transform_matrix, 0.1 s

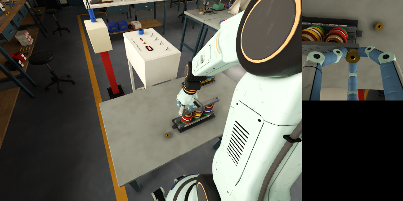R 331 -142 167, 0 1 -100, 45 89 0, 22, tips 0 -20 146, 17 9 146, -16 10 146. Base. Camera 43 178 709, 59 -27 -76, -42 -91 0
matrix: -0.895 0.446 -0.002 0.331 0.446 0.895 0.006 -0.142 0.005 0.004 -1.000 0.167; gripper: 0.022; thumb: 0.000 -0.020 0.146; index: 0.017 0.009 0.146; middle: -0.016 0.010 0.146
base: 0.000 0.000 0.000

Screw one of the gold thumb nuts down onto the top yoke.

matrix: -0.581 0.814 0.001 0.331 0.814 0.581 0.006 -0.142 0.005 0.004 -1.000 0.168; gripper: 0.008; thumb: 0.000 -0.007 0.140; index: 0.000 0.001 0.137; middle: -0.001 0.000 0.138
